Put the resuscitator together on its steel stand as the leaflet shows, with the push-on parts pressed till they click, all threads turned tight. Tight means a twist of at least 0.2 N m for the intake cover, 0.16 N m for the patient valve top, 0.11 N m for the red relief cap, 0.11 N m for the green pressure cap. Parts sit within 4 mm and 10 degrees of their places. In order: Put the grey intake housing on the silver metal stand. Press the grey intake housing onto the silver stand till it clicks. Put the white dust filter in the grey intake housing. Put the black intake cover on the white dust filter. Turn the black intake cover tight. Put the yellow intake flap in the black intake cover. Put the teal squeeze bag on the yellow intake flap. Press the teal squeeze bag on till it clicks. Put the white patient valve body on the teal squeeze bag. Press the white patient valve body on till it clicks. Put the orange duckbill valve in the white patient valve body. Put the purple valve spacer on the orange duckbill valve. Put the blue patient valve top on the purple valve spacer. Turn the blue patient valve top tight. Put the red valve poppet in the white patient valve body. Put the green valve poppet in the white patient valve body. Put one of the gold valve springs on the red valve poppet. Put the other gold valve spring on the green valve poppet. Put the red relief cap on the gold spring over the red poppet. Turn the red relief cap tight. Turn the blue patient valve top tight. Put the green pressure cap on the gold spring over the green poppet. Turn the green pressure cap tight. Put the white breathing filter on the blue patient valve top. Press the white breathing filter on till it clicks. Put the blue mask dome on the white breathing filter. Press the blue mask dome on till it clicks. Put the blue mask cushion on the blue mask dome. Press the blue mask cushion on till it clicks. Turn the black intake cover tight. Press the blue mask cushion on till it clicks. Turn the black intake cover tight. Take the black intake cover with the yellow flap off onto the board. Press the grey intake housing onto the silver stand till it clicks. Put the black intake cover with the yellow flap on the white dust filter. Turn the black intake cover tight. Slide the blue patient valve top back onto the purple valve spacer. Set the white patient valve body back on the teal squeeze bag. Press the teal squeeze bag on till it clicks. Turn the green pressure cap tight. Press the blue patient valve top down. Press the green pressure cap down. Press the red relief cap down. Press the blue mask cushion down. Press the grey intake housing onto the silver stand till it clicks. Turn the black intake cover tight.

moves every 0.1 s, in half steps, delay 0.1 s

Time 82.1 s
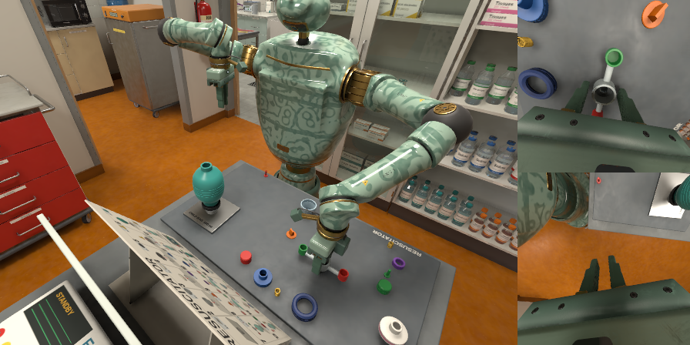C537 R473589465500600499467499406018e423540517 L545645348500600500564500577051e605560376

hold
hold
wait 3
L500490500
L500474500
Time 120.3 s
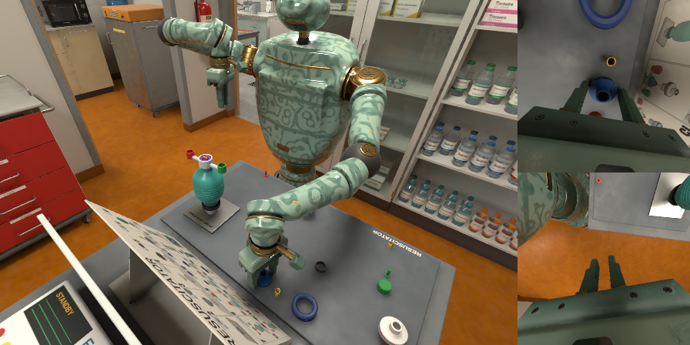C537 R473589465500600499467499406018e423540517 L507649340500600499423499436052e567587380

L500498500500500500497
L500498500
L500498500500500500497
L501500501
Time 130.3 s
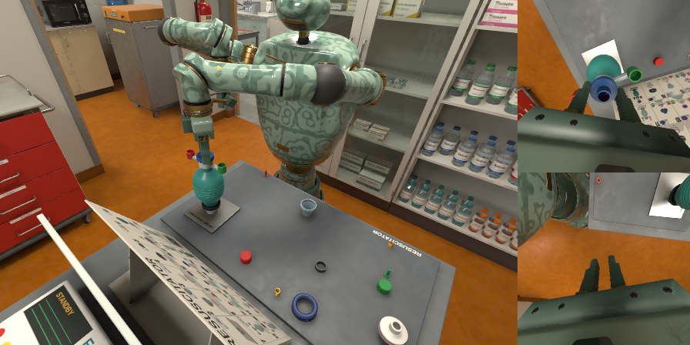C537 R473589465500600499467499406018e423540517 L468597397500600500510500400046e540548394

L500500500500614500500
L500500500500614500500
L501500501500614500500
L501500501500614500500
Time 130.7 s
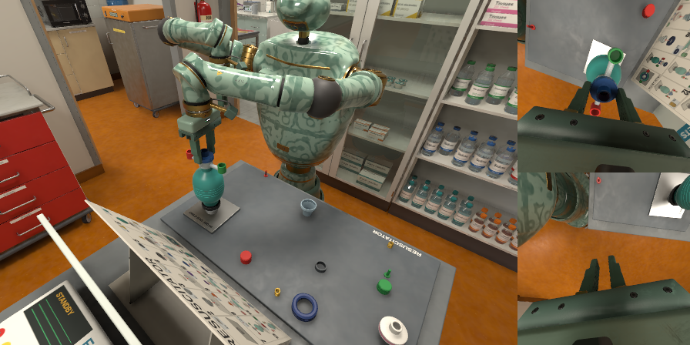C537 R473589465500600499467499406018e423540517 L468597397500600500434500425046e539555393

L501500501500614500500
L500500500500614500500
L501500501499614499500
L501500501499614499500
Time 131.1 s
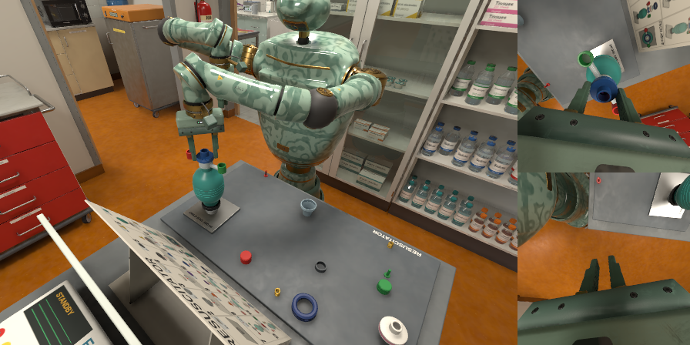C537 R473589465500600499467499406018e423540517 L468596397500600500400500498046e538561394

L500500500500614500500
L500500500501612499500e496520504
L501500501500612500500e497508500
L501500501500614500500e501502499
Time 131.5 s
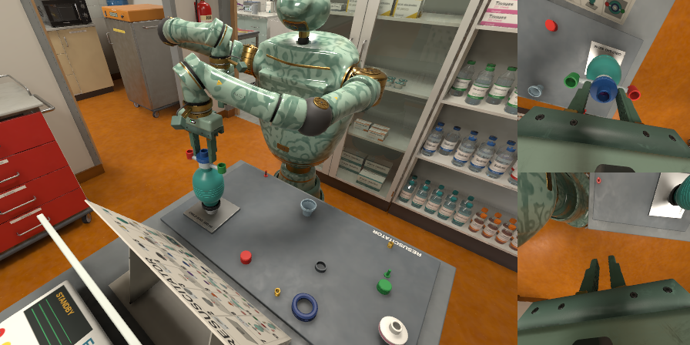C537 R473589465500600499467499406018e423540517 L468597397500600500430500572046e536565394

L500500500500614500500e500500500
L501500501500614500500e500502500
L501500501500606500500e500502500
L500500500500570500500
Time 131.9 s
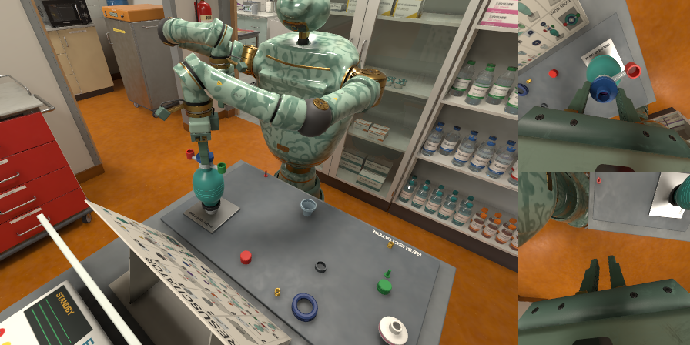C537 R473589465500600499467499406018e423540517 L468597398500600500504500600046e537565394

hold
L501500501500504500500
hold
L501500501500500500510
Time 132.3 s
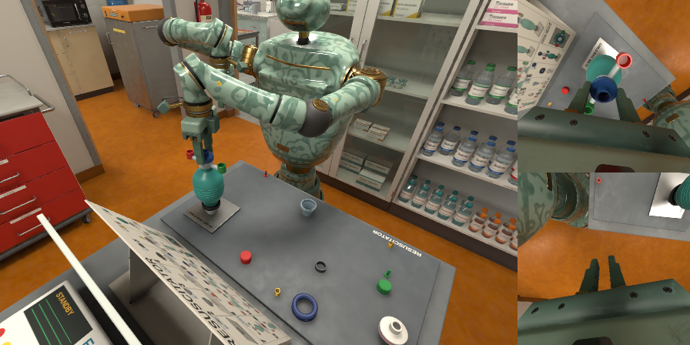C537 R473589465500600499467499406018e423540517 L468597398500600500525500597046e536566395

L500500500500500500508
hold
hold
hold
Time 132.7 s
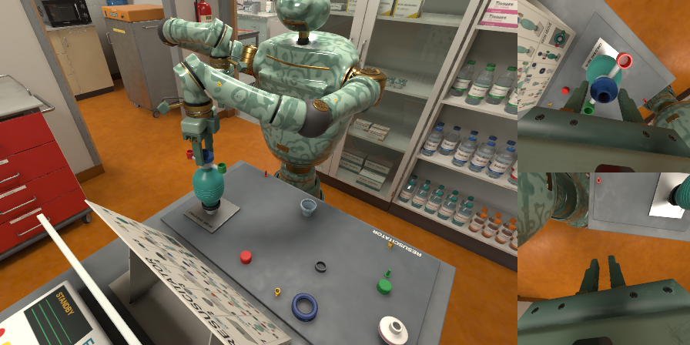C537 R473589465500600499467499406018e423540517 L467597397500600500525500597054e536566395

hold
L501500501500456500500
L501500501500412500500
L501498501500392500500
L501498501500390500500
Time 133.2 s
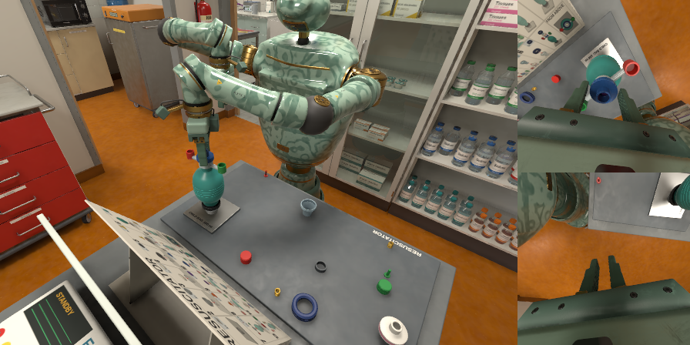C537 R473589465500600499467499406018e423540517 L468597398500600500476500597054e538562394

L501498499500390500500
L500498500499390501500
L501498501499390501500
L501498501500390500500
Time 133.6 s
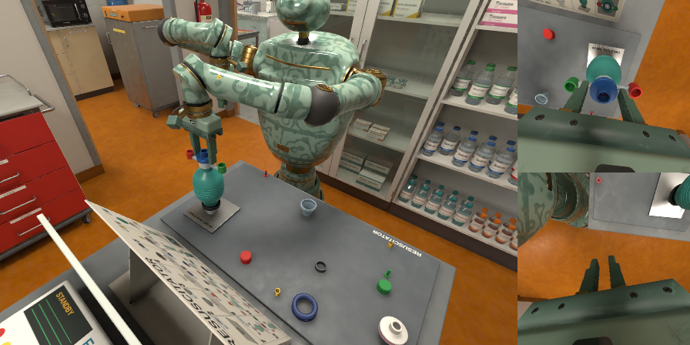C537 R473589465500600499467499406018e423540517 L468597398500600499414500551054e539555393

L501498501500390500500
L501498501500390500500
L501498501501392501500
L500498500500392500500
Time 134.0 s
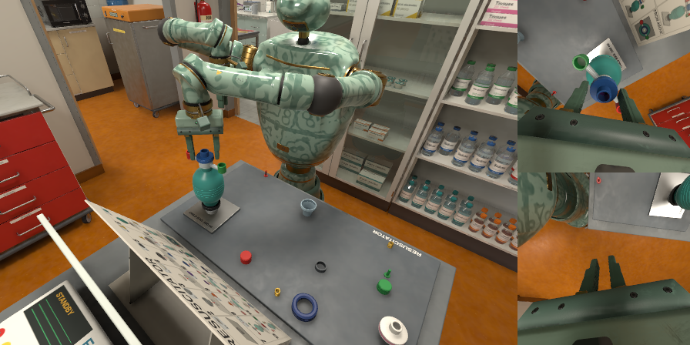C537 R473589465500600499467499406018e423540517 L468597398500600500403500474054e540549394

L501498501500390500500
L501498501500390500500e504464510
L501498501500390500500
L501498501500392500500
